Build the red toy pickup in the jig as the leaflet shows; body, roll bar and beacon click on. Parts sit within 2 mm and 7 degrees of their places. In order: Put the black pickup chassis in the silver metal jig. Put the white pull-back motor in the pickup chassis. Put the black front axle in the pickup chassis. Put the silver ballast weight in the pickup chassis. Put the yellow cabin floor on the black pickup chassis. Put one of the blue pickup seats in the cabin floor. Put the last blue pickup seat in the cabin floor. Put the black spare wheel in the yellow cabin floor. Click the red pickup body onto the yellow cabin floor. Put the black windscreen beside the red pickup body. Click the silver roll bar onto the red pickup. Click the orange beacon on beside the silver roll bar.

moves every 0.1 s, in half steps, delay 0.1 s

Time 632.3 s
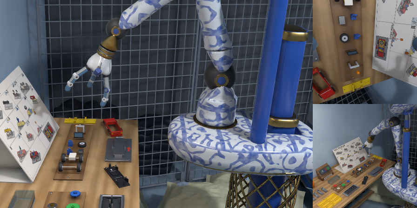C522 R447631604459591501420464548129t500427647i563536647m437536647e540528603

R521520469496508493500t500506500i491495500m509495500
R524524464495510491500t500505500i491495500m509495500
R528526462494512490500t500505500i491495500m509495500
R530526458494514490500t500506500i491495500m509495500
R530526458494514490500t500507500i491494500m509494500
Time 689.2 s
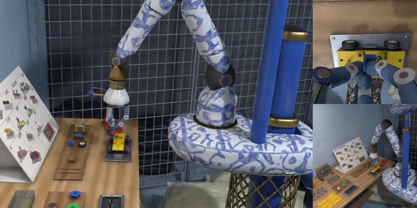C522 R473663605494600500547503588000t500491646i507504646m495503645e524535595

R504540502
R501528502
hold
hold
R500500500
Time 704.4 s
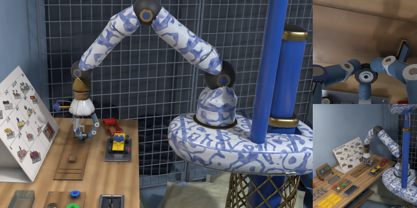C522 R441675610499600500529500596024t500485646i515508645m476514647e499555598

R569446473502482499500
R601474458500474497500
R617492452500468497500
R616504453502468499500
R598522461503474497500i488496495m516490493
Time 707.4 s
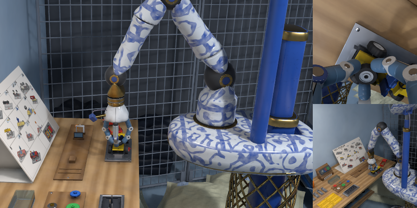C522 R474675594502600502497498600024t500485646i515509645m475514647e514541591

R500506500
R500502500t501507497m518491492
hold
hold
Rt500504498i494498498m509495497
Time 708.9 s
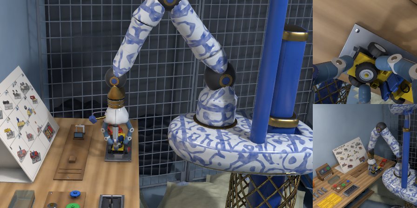C522 R474676594502600502497498600041t500474646i521513645m470517647e513542591

R500472500i504502502
R499452508500492500500t500492500i507504500m495503500
R498436523500480500500t500487500i510506500m490506500
R492442543500462500500t500483500i514508499m485508500
R488466563499442498500t500486500i512507500m487507500
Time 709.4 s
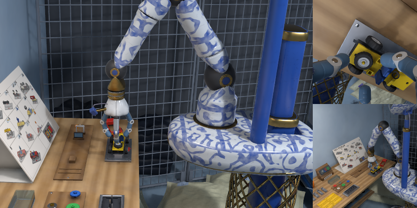C522 R474667596502600502490498599054t500466646i529517647m467519647e520537593

R484488577499430498500m493504500e500498558
R484498582497426500500m499501500
R485500584497424500500i502501500m502499500
R485500581498424501500
R485500581498426501500
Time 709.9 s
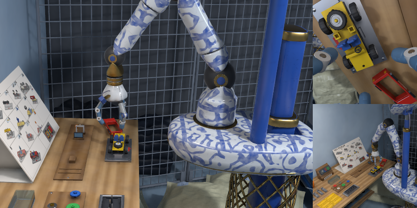C522 R471663616501600501435500576080t500452646i541524647m457525647e521536607

R487500583500426500500
R485502581500424500500
R485502581501424502500
R485504581500426503500
R485508581498426501500
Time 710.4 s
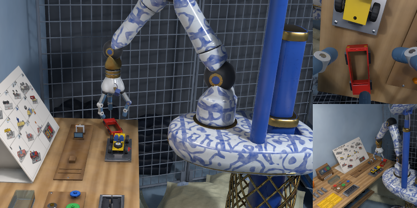C522 R467663637500600501401500516080t500452646i541524647m458524647e520540621

R486526570500436500500
R491556550501454502500
R494568526501474502500
R496560511501490502500
R501538502
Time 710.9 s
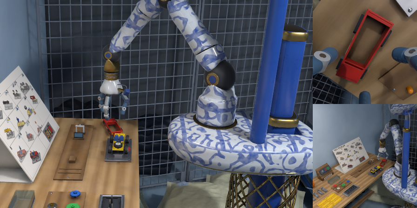C522 R464673653500600500405500468080t500452646i541524647m458524647e515548635

R502516499
hold
hold
R497510497500498500500
R495520494
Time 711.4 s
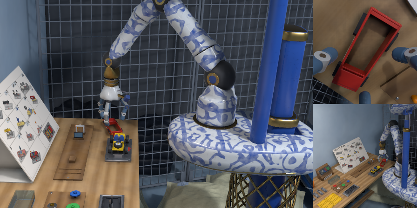C522 R464678653499600500406500467080t500452646i541524647m458524647e513551637

R496522495502498499500
R499518498
R500516500
R500514500
R500510500
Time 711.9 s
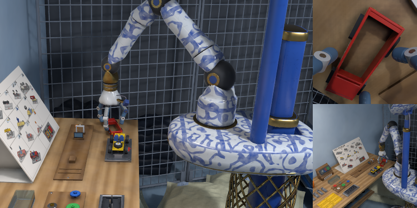C522 R463683652500600501406500466080t500452646i541524647m458524647e510554637

R500506500t500503500i498498500m502499500
Rt500508500i493496500m507496500
Rt500512500i490494500m510494500
Rt500508500i489494500m510494500
Rt500498500i501500500m510493500
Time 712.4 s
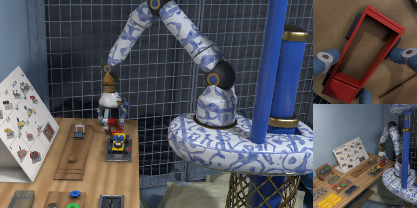C522 R463685652500600501406500466071t500457647i537522647m462523647e509555637

Rm511492499
Rt500502499i500498499m507494499
Rt500509499i492494498m503497498
Rt500514498i486491497m506495497
Rt500517497i484490496m510492496
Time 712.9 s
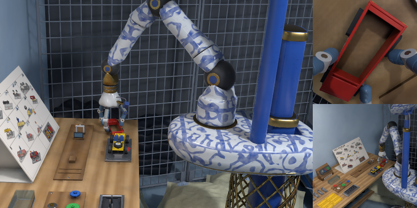C522 R463685652500600501406500466066t500454647i536521647m470519647e509555637

R500498500i488490497m510491496
R500486500t500514497i492493497m509490496
R503468500
R503442500
R503420497
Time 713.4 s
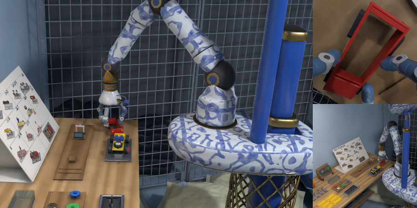C522 R463682652500600501406500466053t500458647i523517644m475520645e511553636

R504410489500502500500
R506414474500506500500
R514440433499514498500
R522468394499520498500
R525488376499524498500
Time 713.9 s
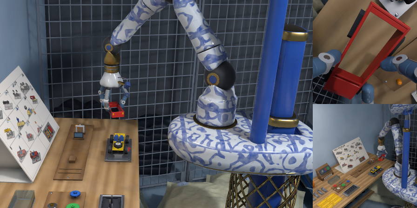C522 R465661645499600501404500471053t500458647i523517644m475520645e521541628

R525498373499526498500
R525506376499526498500
R523514385499522498500
R517524419499516498500
R511530454499510498500
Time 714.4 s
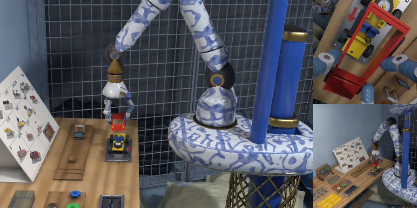C522 R471661613500600501400500492053t500458647i523517644m475520645e524535612

R504520480
R502506496498500501500
hold
hold
R498502501504500502500
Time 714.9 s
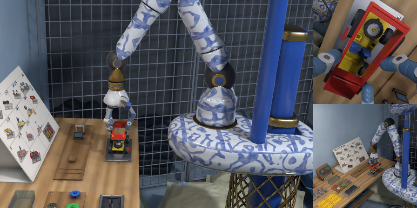C522 R473665607500600501400500497053t500458647i523517644m475520645e522536609

R498502501508500503500
R500502503511498504500
R500502503511498504500
R498504501
R500506500
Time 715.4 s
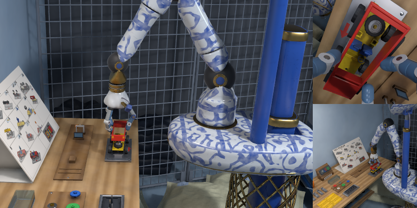C522 R472666608497600507400498496053t500458647i523517644m475520645e522536606

R500506500
R500508500
R500516500
R500524500
R500526500
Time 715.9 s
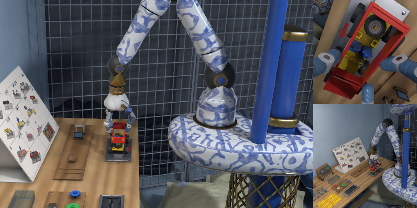C522 R472668608497600508400497495053t500458647i523517644m475520645e519537605

R500526500
R501516502
hold
R500500500501500502500
hold
